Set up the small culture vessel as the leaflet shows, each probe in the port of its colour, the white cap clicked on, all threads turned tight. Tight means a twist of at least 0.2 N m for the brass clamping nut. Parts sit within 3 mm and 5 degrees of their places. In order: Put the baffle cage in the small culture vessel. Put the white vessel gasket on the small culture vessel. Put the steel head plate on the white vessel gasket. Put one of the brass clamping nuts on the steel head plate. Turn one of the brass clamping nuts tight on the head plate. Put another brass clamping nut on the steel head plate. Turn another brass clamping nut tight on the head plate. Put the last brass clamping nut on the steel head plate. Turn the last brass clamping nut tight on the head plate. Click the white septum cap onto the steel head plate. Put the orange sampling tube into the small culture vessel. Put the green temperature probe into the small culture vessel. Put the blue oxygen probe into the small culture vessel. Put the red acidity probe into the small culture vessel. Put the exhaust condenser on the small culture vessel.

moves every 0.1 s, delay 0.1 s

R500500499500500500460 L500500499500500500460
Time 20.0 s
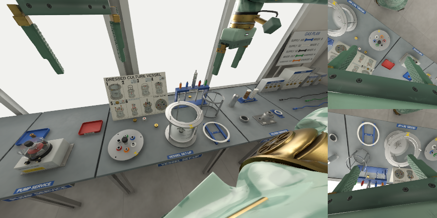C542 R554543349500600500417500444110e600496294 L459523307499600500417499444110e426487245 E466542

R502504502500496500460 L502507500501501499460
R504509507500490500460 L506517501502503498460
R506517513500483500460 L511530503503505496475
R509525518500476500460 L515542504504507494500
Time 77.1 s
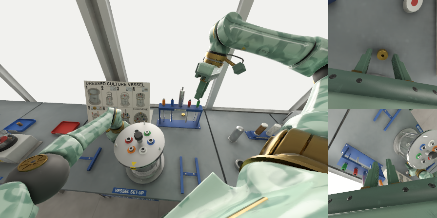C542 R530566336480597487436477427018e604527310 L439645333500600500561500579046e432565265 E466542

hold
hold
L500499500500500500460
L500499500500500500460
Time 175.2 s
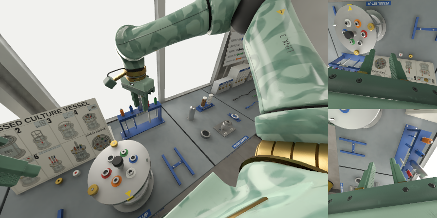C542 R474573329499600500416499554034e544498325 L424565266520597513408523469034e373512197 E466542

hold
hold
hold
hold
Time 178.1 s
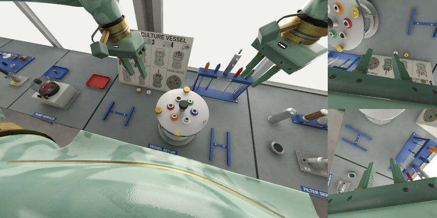C562 R561563304493600502449494586034e612494252 L473573321518598495410519540045e393510305 E515562

R511494465504468504500 L483544529500492505500
R511494465504468504500 L483544529501492505500
R511494465505468503500 L483544529501492505500e507513508
R510493465506468503500 L483543529501491505500
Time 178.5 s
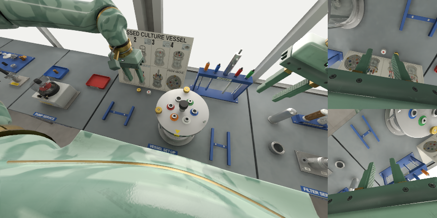C562 R566561289485599505415485551034e624503236 L466593334512599497405512529045e393518308 E515562

R510494466506470503500 L483543529501491505500
R509495469505472503500 L483544529502492505500
R507496476504478502500 L484542528502492505500
R505497484503486501500 L485539526502493504500
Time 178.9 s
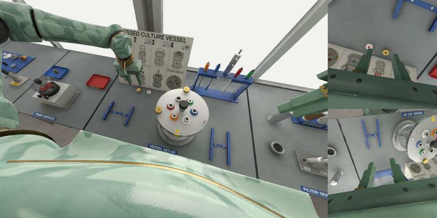C562 R570558275478597507403477508034e630515220 L458613347504600498401504517045e398526313 E515562

R502498492501493500500 L489530520502494503500
L493519514501496502500
L496509507501498501500
hold
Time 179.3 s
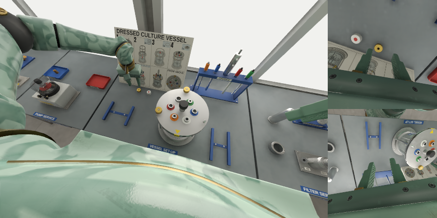C562 R571558272477597506403477498034e631518215 L454624355500600499400500509045e403533316 E515562

hold
L500499500
L501501501
L503509501
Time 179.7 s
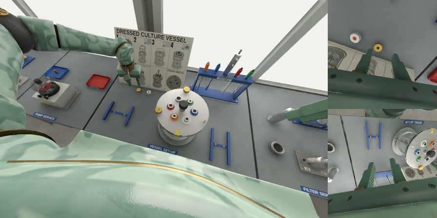C562 R571558272477597506403477499034e631518216 L454625355500600500400500509045e403534316 E515562

L506518501
L506523503
L506524502
L503521501
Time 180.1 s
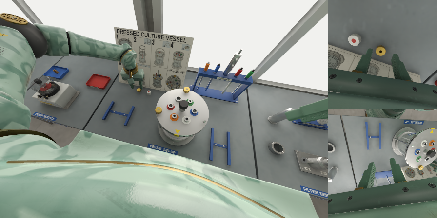C562 R571558272477597506403477499034e631518215 L456633356500600500400500509045e407538317 E515562

L501516500
L500509500
hold
hold
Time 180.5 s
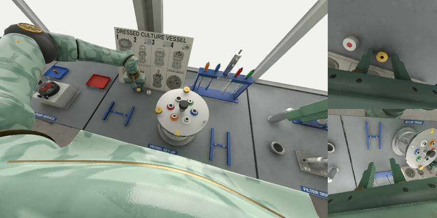C562 R571558272477597506403477499034e631518215 L457639356500600500400500509045e410543318 E515562

R500500499 L500499500500500500460
L500499500500500500460
L500500500500500500462
hold
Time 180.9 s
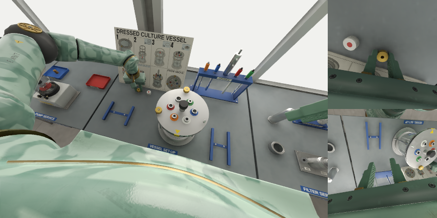C562 R571558272477597506403477499034e631518215 L457639356500600500400500509024e410543318 E515562

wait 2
L500489499
L500477499
L502471499500499500500
L506470497500496500500
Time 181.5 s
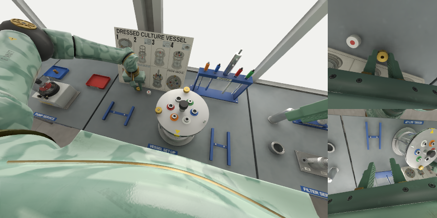C562 R571558272477597506403477499034e631518215 L457634356500600500400500509024e408540318 E515562

L513469494500492500500
L520468491499487500500
L526464489499483500500
L530460487500481501500
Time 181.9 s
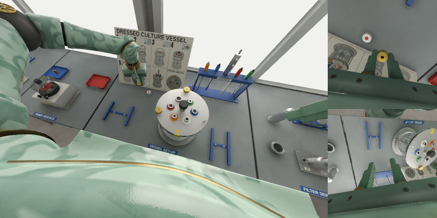C562 R571558272477597506403477499034e631518215 L462620354500600500400500496024e407532318 E515562

L531458486500480501500
L531458486499480500500
L531458487499480499500
L531459486499480500500
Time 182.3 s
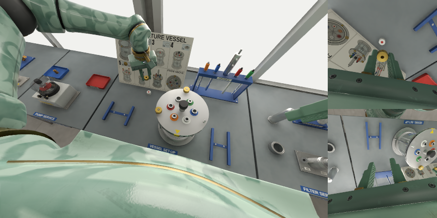C562 R571558272477597506403477499034e631518215 L478600347500600500407500463024e415521319 E515562

L531460485500479500500
L533461483500478500500
L534464478500475500500
L534467474500473500500
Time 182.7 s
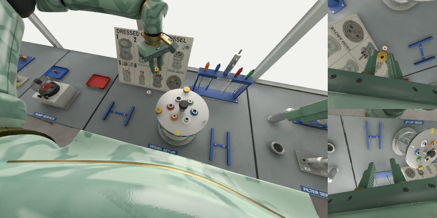C562 R571558272477597506403477499034e631518215 L490584341500600500422500438024e422514320 E515562

L534473470499471500500e526483498
L534479466499469500500e529486498
L533486462500468500500e528493499
L532493459500467500500
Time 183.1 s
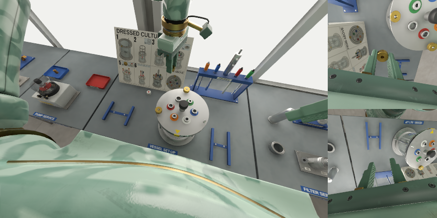C562 R571558272477597506403477499034e631518215 L506572328499600500457500410024e434507319 E515562

L529501457500466500500
L527506455500467500500
L525511455500468500500
L523515455500469500500
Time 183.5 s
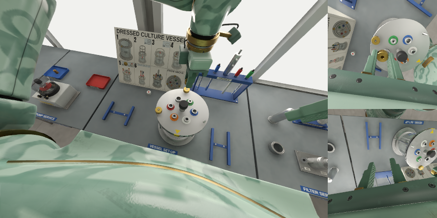C562 R571558272477597506403477499034e631518215 L519572308499600500506501400024e447508319 E515562

L521517456500470499500
L518518460500473499500
L514514470499479500500
L509508480499486500500
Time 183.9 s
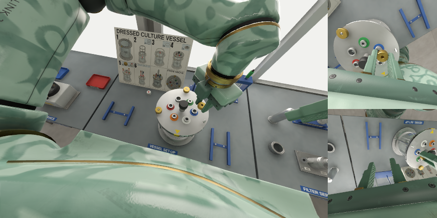C562 R571558272477597506403477499034e631518216 L529580288500600500552501415024e464515317 E515562

L504504490500493500500
hold
hold
hold
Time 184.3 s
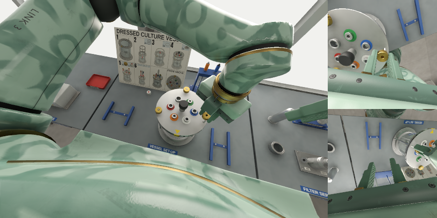C562 R571558272477597506403477499034e631518215 L531582284500600500560500420024e467516316 E515562

L501501497
L503503495
L502505496
L500506498
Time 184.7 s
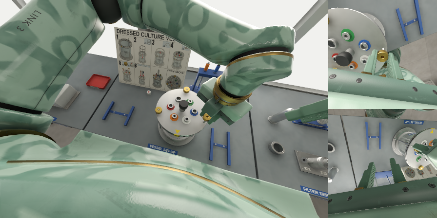C562 R571558272477597506403477499034e631518215 L532583283500600500560500420024e468516316 E515562

L500507499
L500508500
L500505500
hold
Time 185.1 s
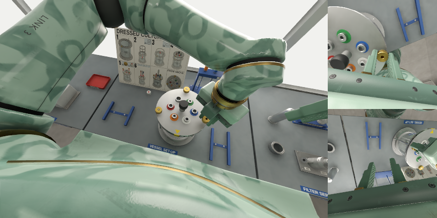C562 R571558272477597506403477499034e631518215 L532586282500600500560500420024e468519316 E515562

hold
L499505500
L499509500500504500500
L499506500500522500500
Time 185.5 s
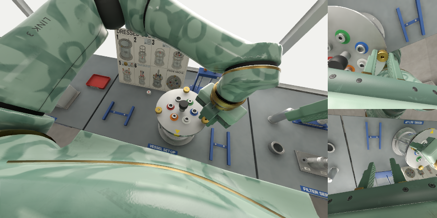C562 R571558272477597506403477499034e631518216 L532588282500600500558500418024e469520316 E515562

L499503501500542500500
L499503501500552500500
L499503501500554499500
L499503501500554499500
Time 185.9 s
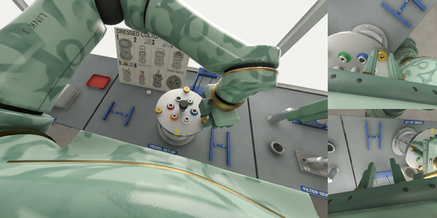C562 R571558272477597506403477499034e631518216 L532588282500600500490500401024e469516315 E515562

L499503500500553500500
L499503500500553500500
L499503500500554500500
L499502500500554500500
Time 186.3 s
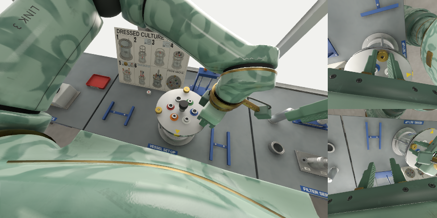C562 R571558272477597506403477499034e631518216 L532588282501600500427500431024e469513314 E515562

L499502500500554500500
L499502500500554500500
L499502500500554500500
L499502500500553500500
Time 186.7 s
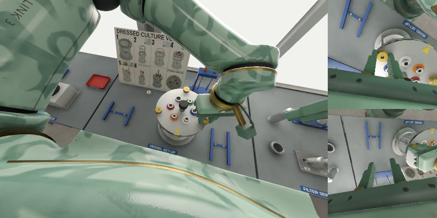C562 R571558272477597506403477499034e631518216 L532588282500600500400500507024e469510313 E515562

L499502500500553500500
L499502500500554500500
L499502500500554500500
L499502500500554500500
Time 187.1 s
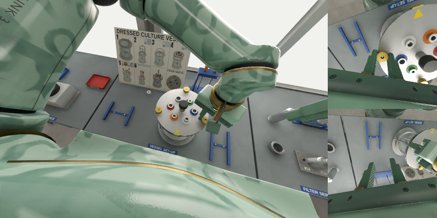C562 R571558272477597506403477499034e631518216 L532588282500600500445500583024e470508312 E515562

L499502500500550500500
L499502500500531500500
L498502500500511500500
hold
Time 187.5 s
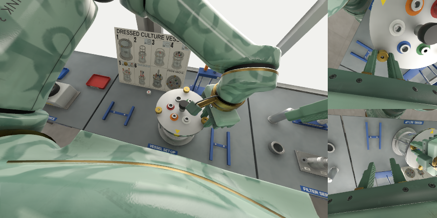C562 R571558272477597506403477499034e631518216 L532588282500600500490500599024e470507311 E515562

hold
L498502500500500500510
hold
hold
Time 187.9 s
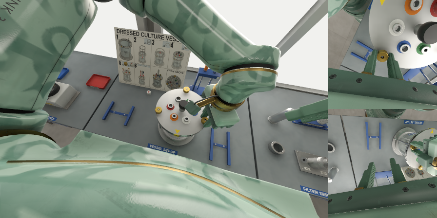C562 R571558272477597506403477499034e631518216 L532589282500600500490500599034e470507311 E515562

L500500500
L500499500500496500500
L500499500500477500500
L500500500500457500500
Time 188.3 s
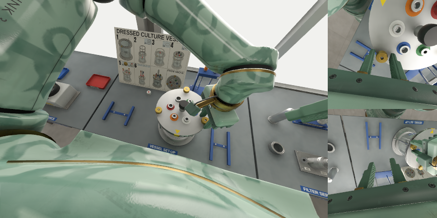C562 R571558272477597506403477499034e631518215 L532589282500600500482500598034e470507312 E515562

L500500500500448500500e499507503
L499500500500446500500
L499500499500446500500
L500499499500446501500
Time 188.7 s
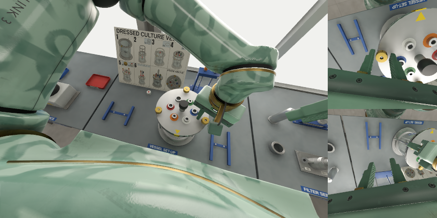C562 R571557272477597506403477499034e631518215 L532589282500600500412500548034e470509313 E515562

L500499499500446501500
L500500500500446500500
L499500500500446500500
L499500500500446500500e499508503
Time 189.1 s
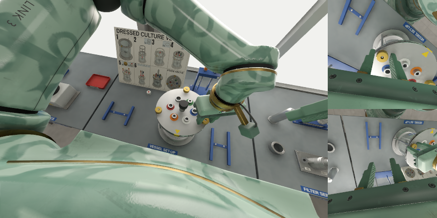C562 R571557272477597506403477499034e631518215 L532589282500600500403500477034e470511313 E515562

L500500499501446500500
L500500499501446500500
L500500499500446500500
L500500500500446500500
